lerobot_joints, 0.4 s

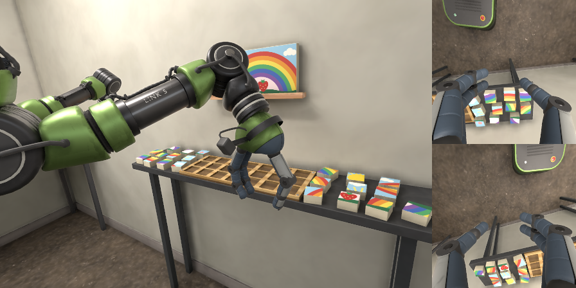R joints 14 -6 113 -38 -94 -112, 405 -374 181, -1 0 -100, 0 100 0, 53, tips 0 -36 145, 12 35 146, -12 35 146. L joints 14 -6 114 -38 -95 -112, 404 374 182, 0 0 -100, 0 100 0, 53, tips 0 36 145, 12 -34 146, -12 -34 146. Torso joints 816. Base. Camera 91 -627 408, 62 72 -29, 73 -67 -10
{"right_j1.pos": 14.4, "right_j2.pos": -6.3, "right_j3.pos": 113.3, "right_j4.pos": -38.5, "right_j5.pos": -94.2, "right_j6.pos": -112.0, "right_grip.pos": 42, "right_thumb_x.pos": 0.0, "right_thumb_y.pos": -35.9, "right_thumb_z.pos": 145.1, "right_index_x.pos": 11.5, "right_index_y.pos": 34.6, "right_index_z.pos": 146.5, "right_middle_x.pos": -11.5, "right_middle_y.pos": 34.6, "right_middle_z.pos": 146.5, "left_j1.pos": 14.5, "left_j2.pos": -6.5, "left_j3.pos": 113.7, "left_j4.pos": -38.4, "left_j5.pos": -94.5, "left_j6.pos": -112.0, "left_grip.pos": 42, "left_thumb_x.pos": 0.0, "left_thumb_y.pos": 35.6, "left_thumb_z.pos": 145.2, "left_index_x.pos": 11.5, "left_index_y.pos": -34.4, "left_index_z.pos": 146.4, "left_middle_x.pos": -11.5, "left_middle_y.pos": -34.4, "left_middle_z.pos": 146.4, "t1.pos": 815.9, "forward.pos": 0.0, "left.pos": 0.0, "turn_left.pos": 0.0}

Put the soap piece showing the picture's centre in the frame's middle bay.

{"right_j1.pos": 14.4, "right_j2.pos": -5.8, "right_j3.pos": 112.5, "right_j4.pos": -38.5, "right_j5.pos": -94.2, "right_j6.pos": -112.0, "right_grip.pos": 43, "right_thumb_x.pos": 0.0, "right_thumb_y.pos": -36.5, "right_thumb_z.pos": 144.9, "right_index_x.pos": 11.5, "right_index_y.pos": 35.5, "right_index_z.pos": 146.4, "right_middle_x.pos": -11.5, "right_middle_y.pos": 35.5, "right_middle_z.pos": 146.4, "left_j1.pos": 14.2, "left_j2.pos": -6.0, "left_j3.pos": 113.1, "left_j4.pos": -38.6, "left_j5.pos": -94.7, "left_j6.pos": -111.8, "left_grip.pos": 42, "left_thumb_x.pos": 0.0, "left_thumb_y.pos": 35.9, "left_thumb_z.pos": 145.2, "left_index_x.pos": 11.5, "left_index_y.pos": -34.8, "left_index_z.pos": 146.5, "left_middle_x.pos": -11.5, "left_middle_y.pos": -34.8, "left_middle_z.pos": 146.5, "t1.pos": 815.9, "forward.pos": 27.7, "left.pos": -13.0, "turn_left.pos": 1.2}
